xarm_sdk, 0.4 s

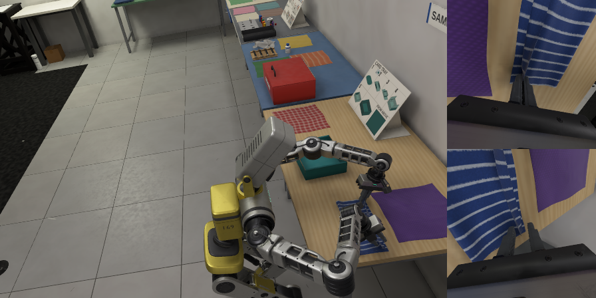R 497 -184 835, 57 -2 -82, 82 -3 57, 26. L 524 49 824, -31 1 -95, -95 3 31, 2. Base. Camera 12 -1025 2006, -4 80 -59, 99 -7 -15
right.set_servo_cartesian([497.4, -184.4, 835.4, 145.3, -0.1, 88.1])
right.set_gripper_position(198)
left.set_servo_cartesian([523.9, 48.8, 823.7, 162.0, -0.1, -91.7])
left.set_gripper_position(13)
base.move(0.0, 0.0, 0.0)

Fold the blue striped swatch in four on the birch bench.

right.set_servo_cartesian([514.7, -186.0, 828.8, 145.0, -0.1, 88.0])
left.set_servo_cartesian([523.8, 48.8, 823.5, 161.9, -0.1, -91.7])
left.set_gripper_position(0)
